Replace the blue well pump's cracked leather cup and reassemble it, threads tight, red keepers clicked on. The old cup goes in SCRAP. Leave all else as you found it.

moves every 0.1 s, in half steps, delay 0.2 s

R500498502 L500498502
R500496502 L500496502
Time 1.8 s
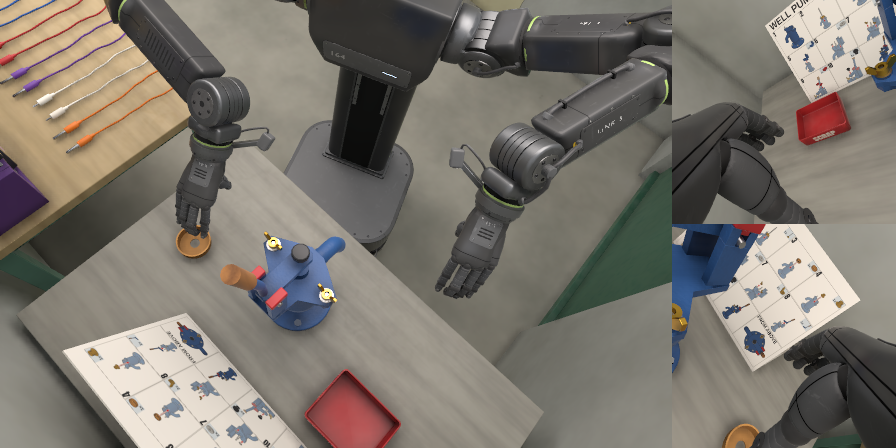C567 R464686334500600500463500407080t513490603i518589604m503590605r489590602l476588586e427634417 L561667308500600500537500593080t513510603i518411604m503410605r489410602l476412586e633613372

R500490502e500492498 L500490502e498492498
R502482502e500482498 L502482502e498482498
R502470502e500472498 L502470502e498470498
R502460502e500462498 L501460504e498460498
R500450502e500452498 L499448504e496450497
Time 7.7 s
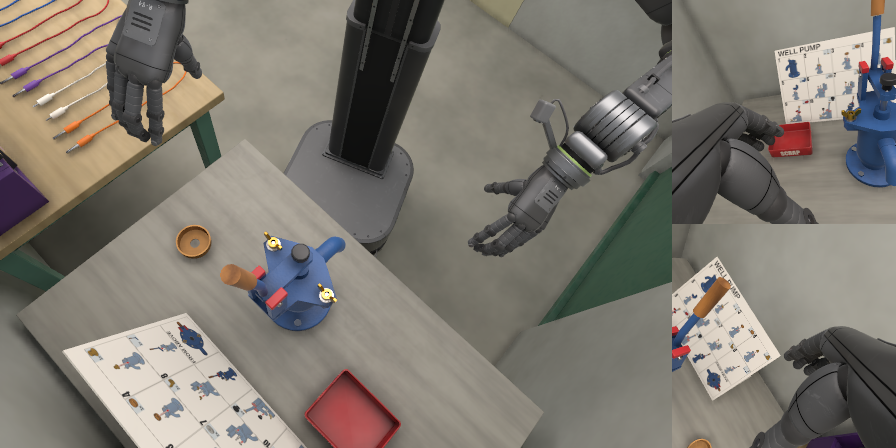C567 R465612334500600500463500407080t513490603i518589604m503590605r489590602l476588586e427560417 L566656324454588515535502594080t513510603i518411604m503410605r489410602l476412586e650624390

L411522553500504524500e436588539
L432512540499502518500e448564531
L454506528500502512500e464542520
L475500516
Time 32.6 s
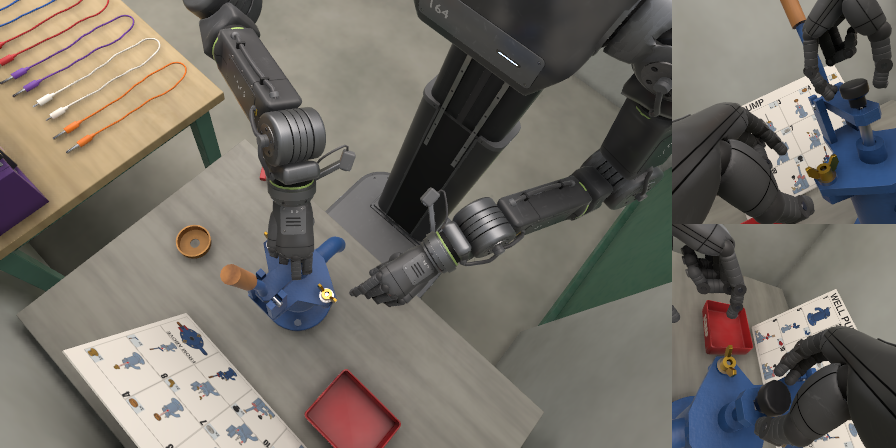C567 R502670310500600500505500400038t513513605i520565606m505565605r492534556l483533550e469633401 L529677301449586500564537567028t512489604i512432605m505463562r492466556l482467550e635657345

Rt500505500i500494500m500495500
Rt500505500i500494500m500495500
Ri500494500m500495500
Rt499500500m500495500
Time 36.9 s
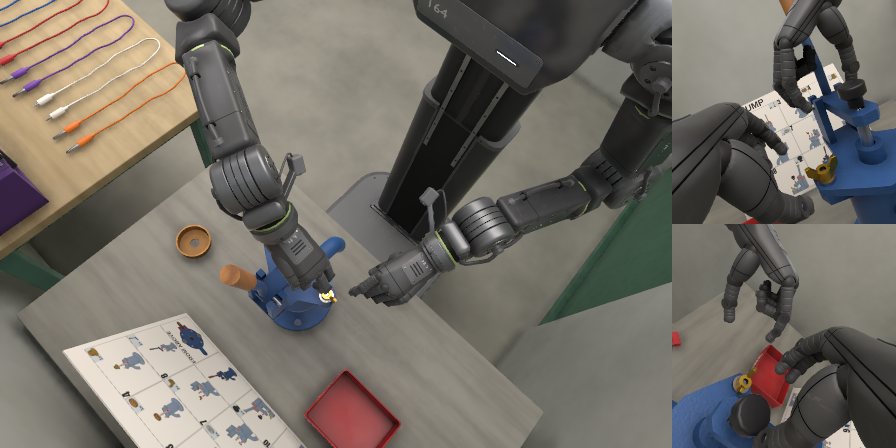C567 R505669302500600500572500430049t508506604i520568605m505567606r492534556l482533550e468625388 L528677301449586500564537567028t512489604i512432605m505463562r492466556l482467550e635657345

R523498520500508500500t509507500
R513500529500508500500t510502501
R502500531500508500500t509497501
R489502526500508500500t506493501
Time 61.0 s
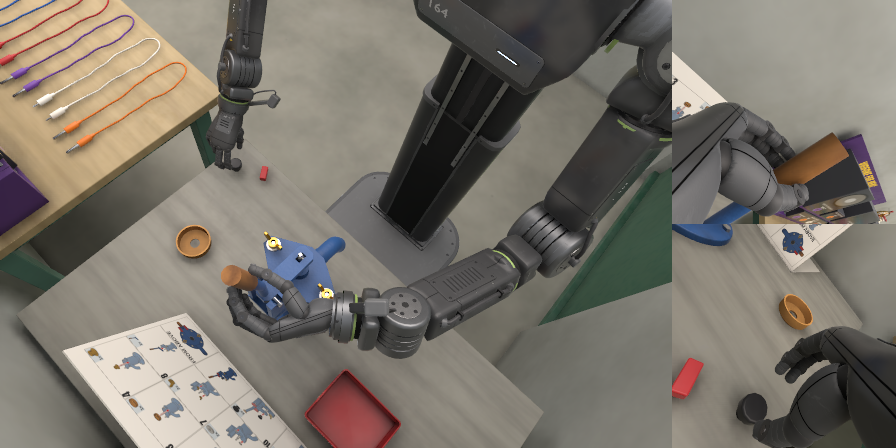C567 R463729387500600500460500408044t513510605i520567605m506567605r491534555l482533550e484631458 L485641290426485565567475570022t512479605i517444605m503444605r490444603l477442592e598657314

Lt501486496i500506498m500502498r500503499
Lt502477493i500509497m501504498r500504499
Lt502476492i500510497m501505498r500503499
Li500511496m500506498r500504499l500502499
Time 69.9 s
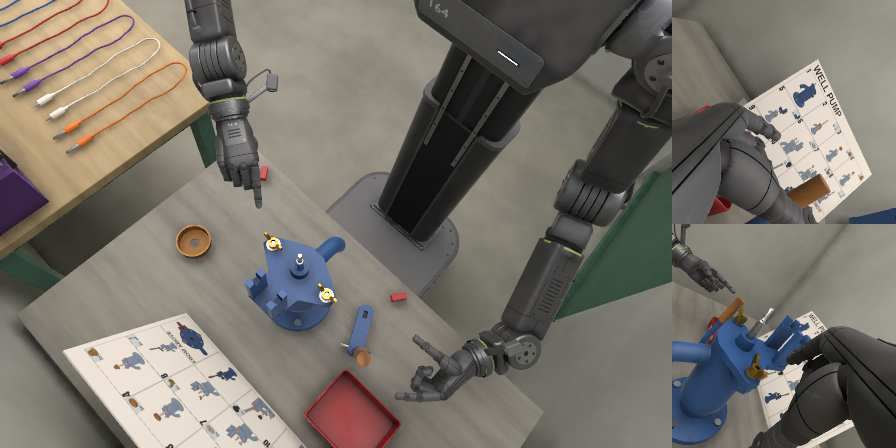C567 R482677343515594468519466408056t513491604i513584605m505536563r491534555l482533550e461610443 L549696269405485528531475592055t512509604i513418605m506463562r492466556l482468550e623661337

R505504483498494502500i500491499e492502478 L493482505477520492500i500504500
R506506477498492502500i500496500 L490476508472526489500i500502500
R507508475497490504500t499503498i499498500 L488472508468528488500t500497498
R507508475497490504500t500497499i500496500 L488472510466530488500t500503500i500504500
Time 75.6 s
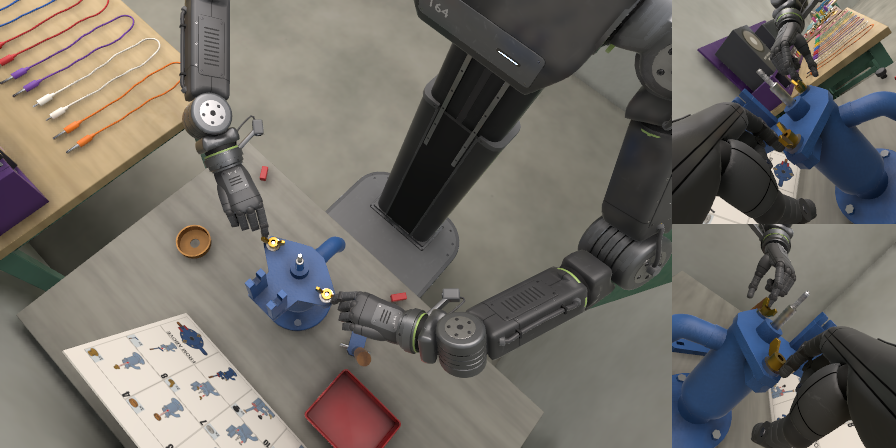C567 R482692328517593466542462417030t513508605i514567605m505537562r492534556l482533550e466629428 L526692294466593514585537463033t513492604i512429605m505463563r492466556l482467550e625653310

R540498473i498504500 L472498540i501501501
R548498491i499505500 L461498525i501499501
R551498509i500505500 L456498508i501497501
R542498528i500504500 L457500490
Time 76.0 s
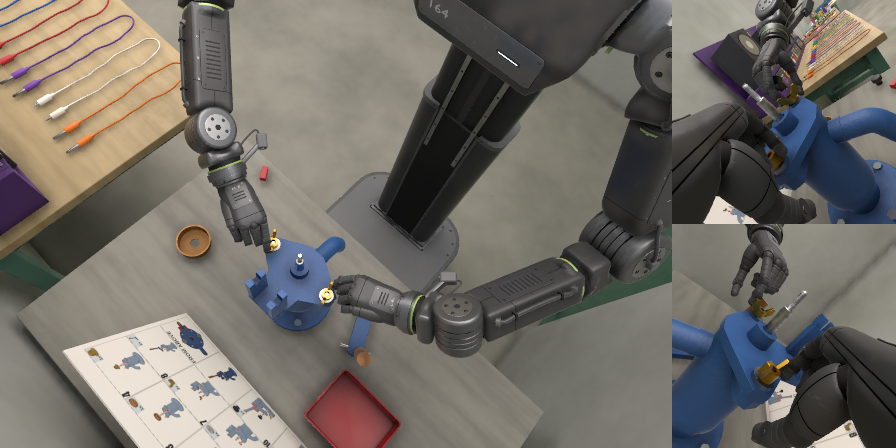C567 R487692323517593466541462417031t513508605i511568605m505537562r492534556l482533550e465629423 L523692300466593515585537463030t513492604i512434606m505463563r492466556l482467550e624654312

R529498542i501503500 L464498473i500494500
R509500550 L479498461i500494499
R489500549 L494498454i499493499
R471500537i502497501 L512498455
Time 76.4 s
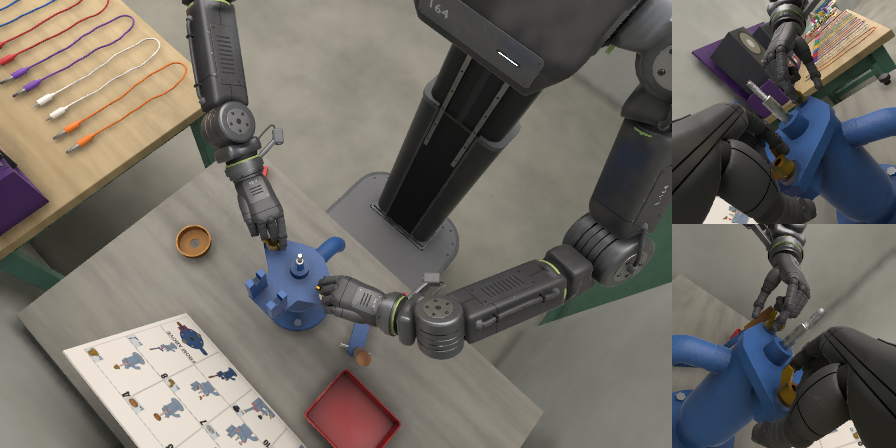C567 R492692328517593466541462417034t513508605i511574605m505537562r492534556l482533550e465627427 L517692297466593515585538463032t513492604i514431606m505463562r492466556l482467550e618655310

R459498523 L529498463i498498500
R455498502i501494501 L543498477
R456498484i500493500 L548498495i498503500
R468498466 L545498512i499505500
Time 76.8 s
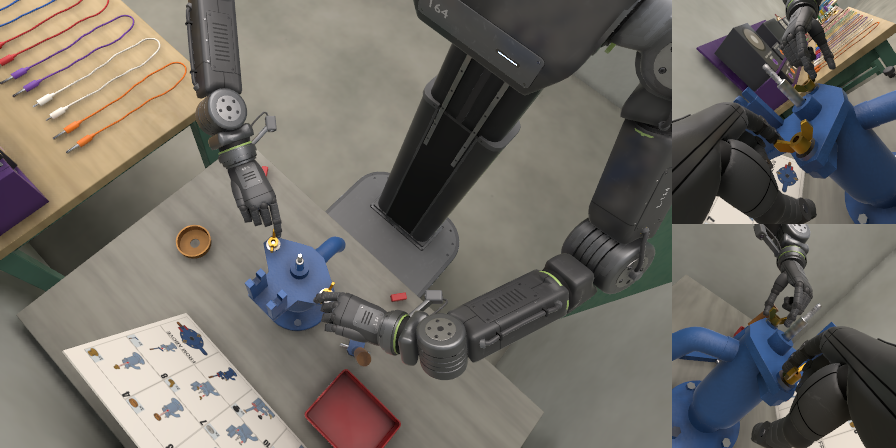C567 R486692333517593466542462417034t513508605i514574606m505537562r492534556l482533550e466627432 L520692291466593515585537463035t513492604i513424605m505463563r492466556l482467550e619653307

R477498457i499495500 L538500525i500506500
R490498466e494502466 L526500523i501506500
R498498479i498501500 Li502506500
Ri498503499
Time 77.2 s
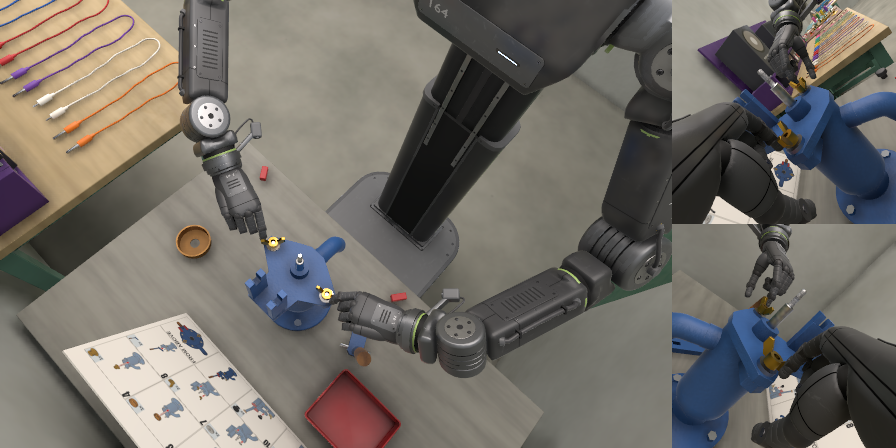C567 R482692327517593466542462417030t513508605i514566606m505537562r492534556l482533550e466629427 L526692293466593514585537463034t513492604i511428605m505463563r492466556l482467550e625653309

R502498498i498505499 Li502503501
Ri498506499
Ri499506500 Li502501501
R504498499i499506500 L501500504i501500500
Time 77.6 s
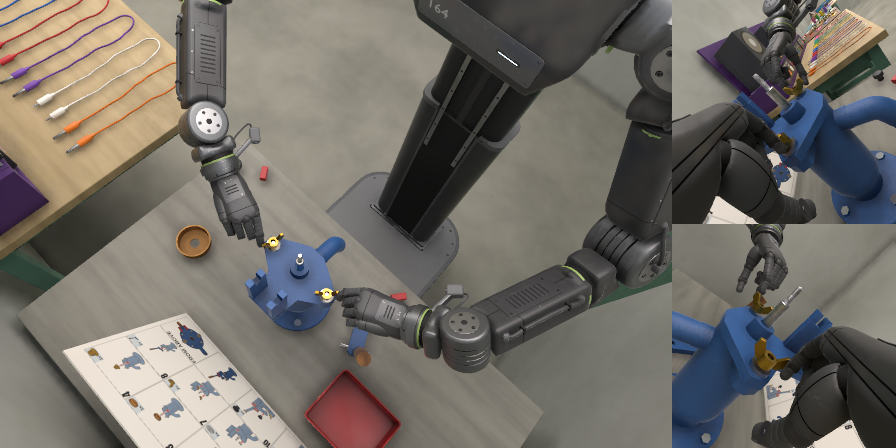C567 R482692326517593466541462417030t513508605i512567605m505537562r492534556l482533550e466629426 L526692294466593515585537463031t513492604i512432605m505463563r492466556l482467550e626653310

R512498490 L501500516i501499500
R524498478i500505500 L498498532i501498500
R539498479i500505500 L486498540i501497500
R547498486i501505500 L475498538
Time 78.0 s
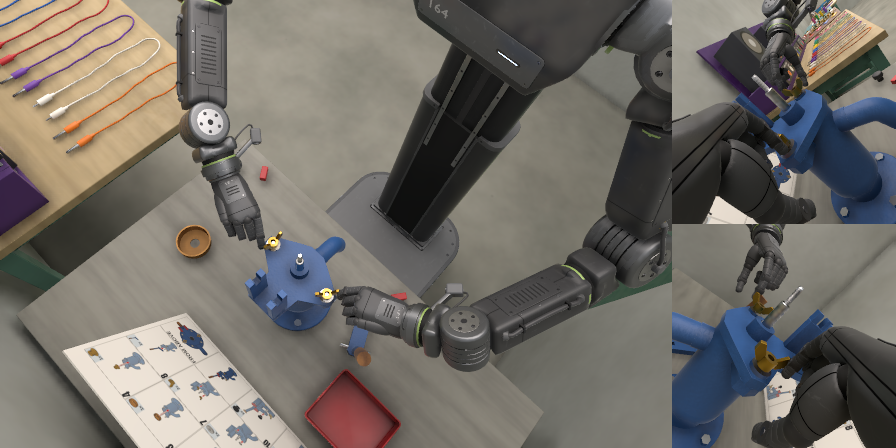C567 R483692325517593466541462417032t513508605i512569605m505537562r492534556l482533550e465629425 L526692296466593515585537463031t513492604i513432605m505463563r492466556l482467550e626653310

R550498505 L463498526i501496500
R544498524i501503500 L457498510i500496500
R531498540 L457498492i500495500
R515500550i502499500 L462498477i499494500
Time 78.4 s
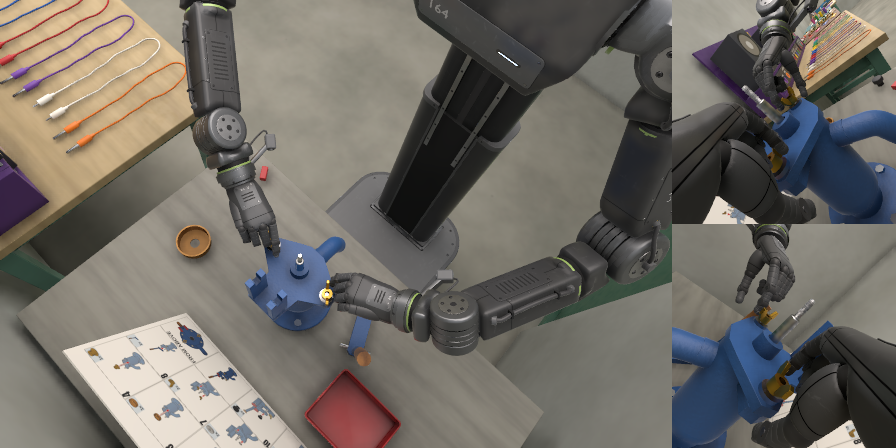C567 R490692324517593466541462417034t513508605i512574605m505537562r492534556l482533550e465628424 L521692300466593515585537463031t513492604i514432605m505463563r492466556l482467550e623654312

R493498550 L476498463
R476498542i502496501 L492498456
R463498526i501495501 L510498455i498497499
R453500510i500494501 L526498460i498499499
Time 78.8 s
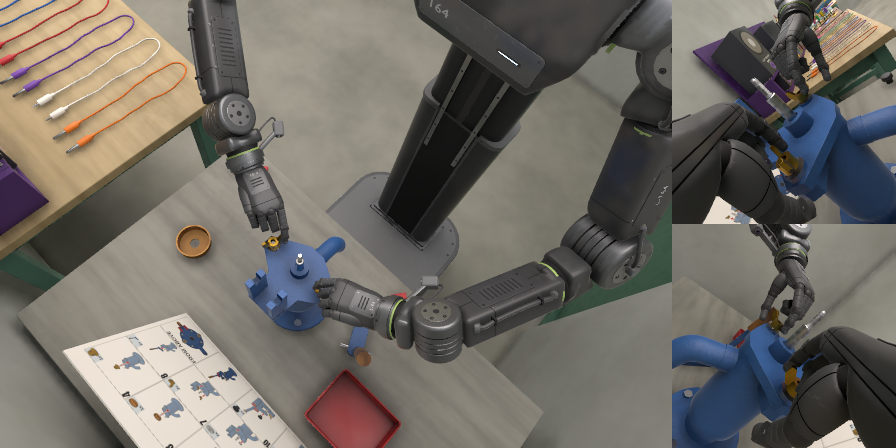C567 R490691331517593466541462417035t513508605i513576605m505537562r492534556l482533550e465627430 L516692296466593515585537463034t513492604i514427606m505463563r492466556l482467550e617654309

R455498488i499493500 L539500475i498501499
R463498471i499493500e497506471 L548498491i499503500
R477498457 L547498509i499505500
R495498452i498498500 L542498526i500506501
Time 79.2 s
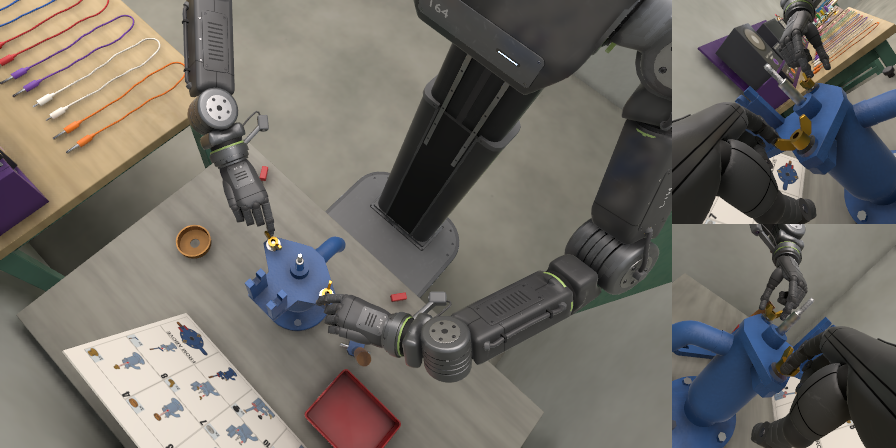C567 R483692331517593466542462417032t513508605i514569606m505537562r492534556l482533550e466628431 L521691291466593515585537463036t513492604i512424604m505463563r492466556l482467550e620653307

R517498454 L528500538i501507501
R535498464i498503500 L514500547i502507501
R548498482 L493500548
R553498502i499506499 L478498543
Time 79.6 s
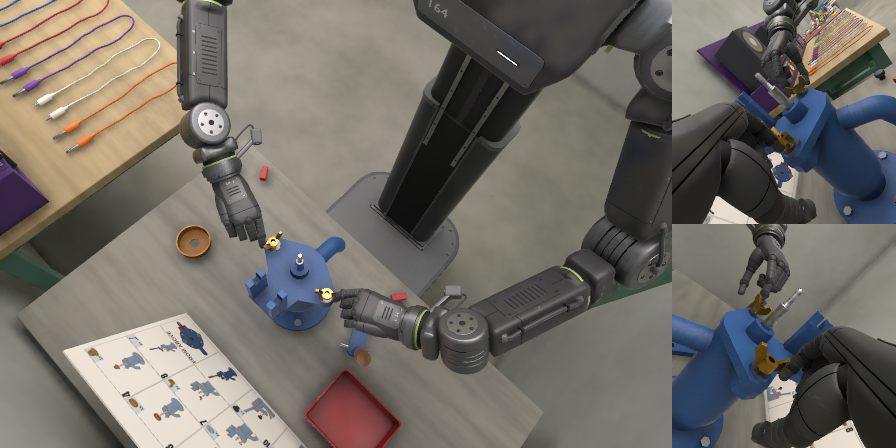C567 R484692324517593466541462417029t513508605i513565606m505537562r492534556l482533550e465629424 L526691295466593515585537463032t513492604i511430605m505463563r492466556l482467550e626652310

R547498523i500506499 L464498530i502500500
R534498537 L457498512i502498500
R518500548i501503500 L456498494i501496500
R499498551 L462498477i500494500
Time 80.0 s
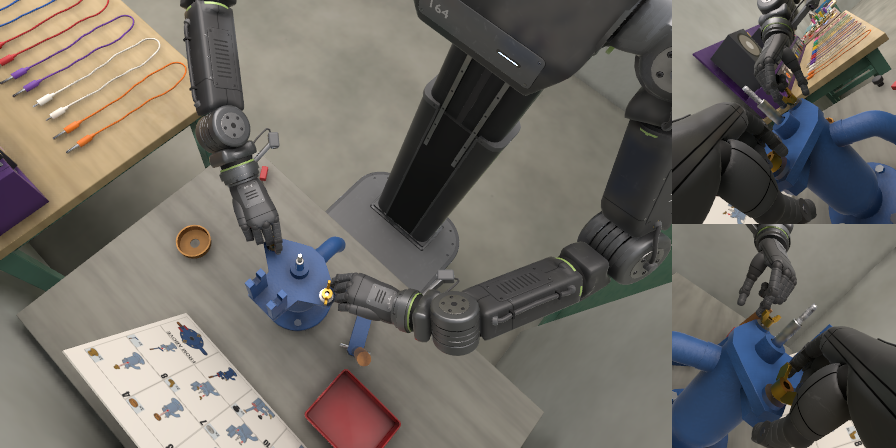C567 R491691325517593466541462417033t513508605i511572605m505537562r492534556l482533550e465628425 L521691300466593515585537463030t513492604i513435605m505463563r492466556l482467550e623654312

R480498543i502499501 L474496465i500493500
R464498532i502497501 L488498455i499493500
R453500512i502495501e502500511 L506498454i499495500
R452500493i501494501 L524498460i498497500
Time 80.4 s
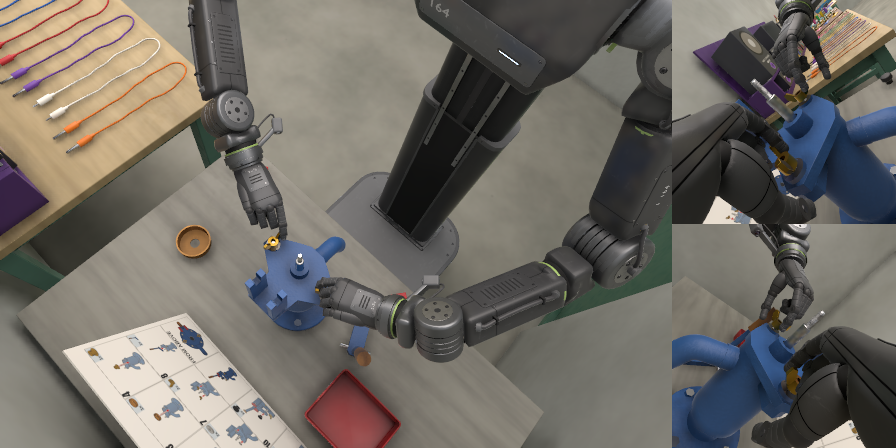C567 R489691332517593466541462417035t513508605i513576605m505537562r492534556l482533550e466627431 L516691296466593515585537463033t513492604i514429605m505463562r492466556l482467550e617654309

R460498472i500493500 L540498473i498500500
R475498459i499494500 L549498489i498502500
R495498452 L550500507i499504500
R513498452 L542500524i499505500
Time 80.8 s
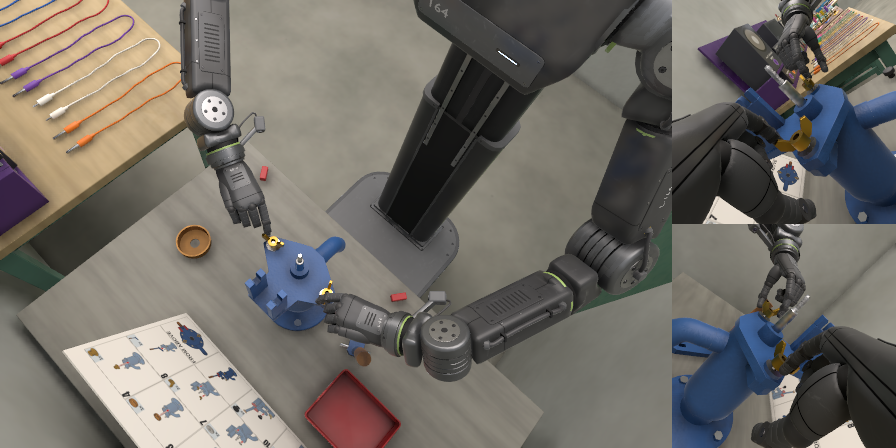C567 R482691330517593466542462417031t513508605i515568606m505537562r492534556l482533550e466628429 L521691291466593515585537463035t513492604i512424605m505463563r492466556l482467550e620653307

R531496463i498502500 L530500538i500506500
R545496478i498504500 L514500547i501507501
R551496499i498506499 L495498548
R550498517i499506499 L478498543i502503501
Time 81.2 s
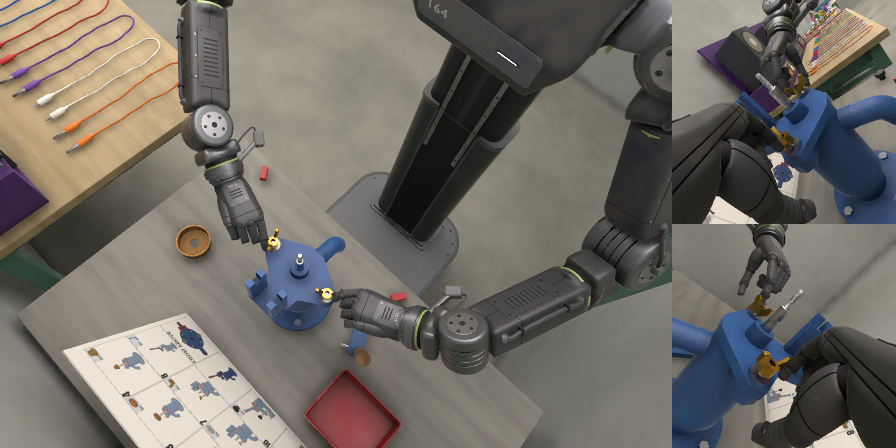C567 R485691323517593466541462417030t513508605i513565606m505537562r492534556l482533550e465629424 L526691295466593515585537464033t513492604i511429605m505463563r492466556l482467550e626652310

R538498536i500505499 L464498530i502500500
R522500547 L454498516i502498500
R499500549i501500501 L456498496i502497500
R481500545i501499501 L459498478i501494500
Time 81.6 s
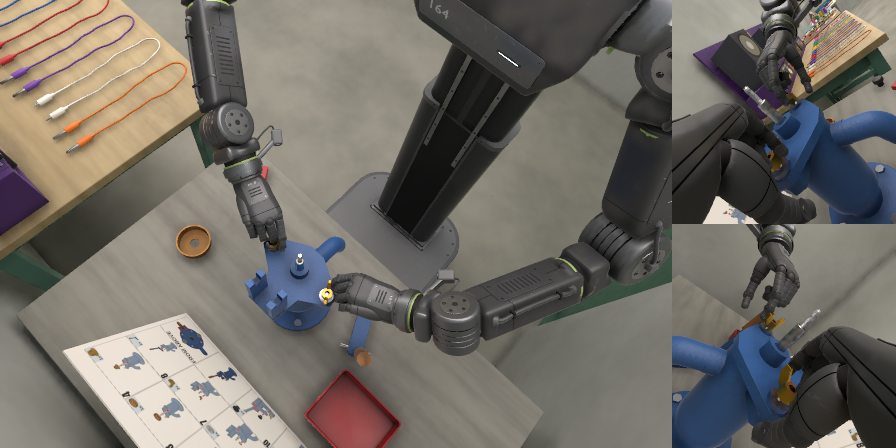C567 R492691327517593466541462417033t513508605i512572604m505537562r492534556l482533550e465627426 L522691300466593515585537463030t513492604i513435605m505463563r492466556l482467550e623654311

R466498532 L474498463i500493500
R456498516 L490498455i499494500
R456498494i500499500e499502494 L510500459i499497500
R466498477 L525498466i499500500
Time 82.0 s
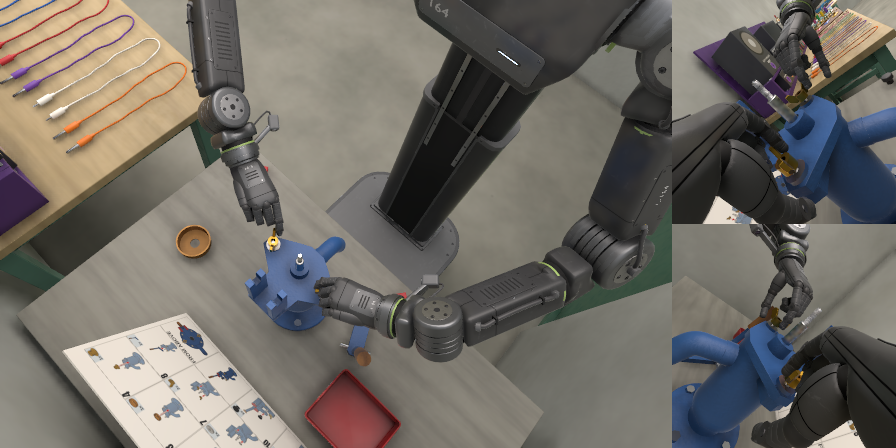C567 R487691333517593466541462417033t513508605i513571605m505537562r492534556l482533550e466627432 L516691296466593515585537463033t513492604i514429606m505463562r492466556l482467550e617654308

R480498476 L526498478
hold
hold
Li500501500
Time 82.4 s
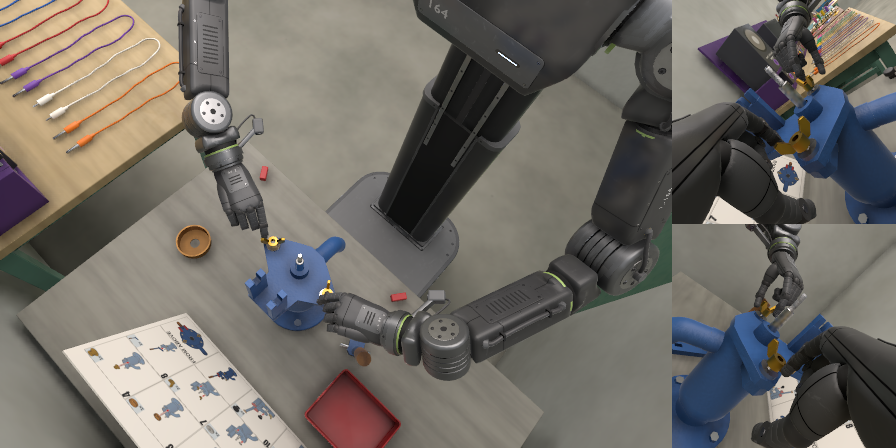C567 R483691330517593466541462417032t513508605i513571605m505537562r492534556l482533550e465627429 L519691291466593515585538463033t513492604i513429606m505463563r492466556l482467550e619653307

hold
hold
hold
R502488502 L500488502
R503478505502500500500 L495478503
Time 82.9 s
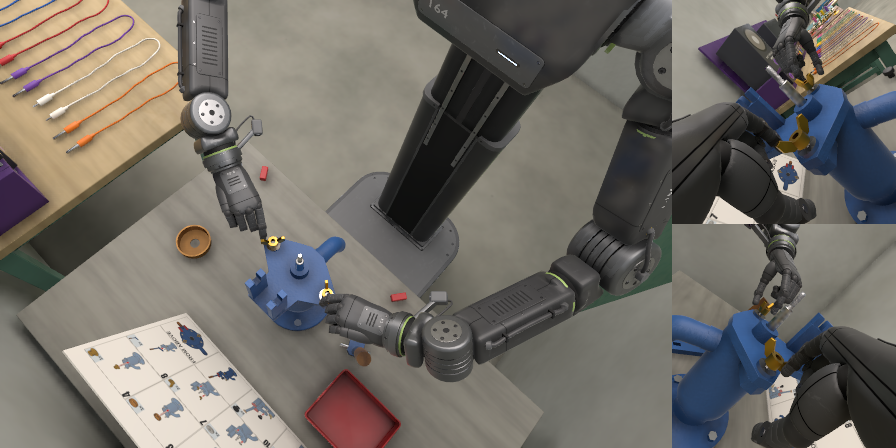C567 R482691330517593466541462417032t513508605i513571605m505537562r492534556l482533550e465627429 L519691291466593515585537463033t513492604i513429606m505463563r492466556l482467550e619653307

R506464503510498502500 L491470506499494496500
R509458498522498502500 L486468510498488489500
R512458490532500504500 L487472514497478483500
R515462483538502505500 L489480516496470477500
